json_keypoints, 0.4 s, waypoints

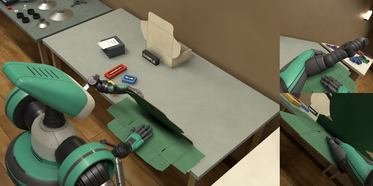R 457 21 727, 43 11 -90, 86 24 44, 29, tips 56 104 74, 27 144 97, 4 152 103, -18 145 97, -40 124 85. L 495 114 920, -12 -91 -39, -94 23 -26, 79, tips 123 -15 39, 25 -106 124, 5 -111 125, -12 -110 120, -32 -105 102. Base. Camera -233 -795 2066, 48 56 -68, 76 -65 1
{"right": {"points": [405.7, 8.6, 834.9, 435.8, 15.2, 716.3, 478.5, 27.1, 738.1], "thumb": [55.8, 103.7, 74.3], "index": [27.1, 143.8, 96.5], "middle": [4.3, 152.4, 103.0], "ring": [-17.8, 144.8, 97.4], "little": [-39.8, 123.7, 84.6]}, "left": {"points": [509.4, 223.2, 967.4, 448.8, 125.2, 907.6, 541.2, 102.2, 933.1], "thumb": [123.3, -15.0, 39.4], "index": [24.9, -106.1, 124.0], "middle": [5.4, -111.1, 124.9], "ring": [-12.4, -110.3, 120.3], "little": [-32.3, -105.0, 101.7]}, "base": [0.0, 0.0, 0.000]}

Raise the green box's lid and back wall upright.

{"right": {"points": [408.9, 8.2, 831.5, 437.9, 14.6, 712.9, 478.5, 25.6, 732.5], "thumb": [56.0, 103.7, 74.2], "index": [27.2, 143.7, 96.7], "middle": [3.4, 146.8, 108.8], "ring": [-17.8, 145.0, 97.3], "little": [-40.0, 124.8, 83.7]}, "left": {"points": [550.6, 234.8, 978.4, 485.3, 127.3, 946.7, 581.9, 111.2, 954.6], "thumb": [123.9, -15.3, 39.8], "index": [24.7, -106.6, 123.7], "middle": [4.0, -109.9, 125.0], "ring": [-12.5, -110.1, 120.4], "little": [-33.4, -104.0, 101.7]}, "base": [0.1, 0.0, 0.000]}
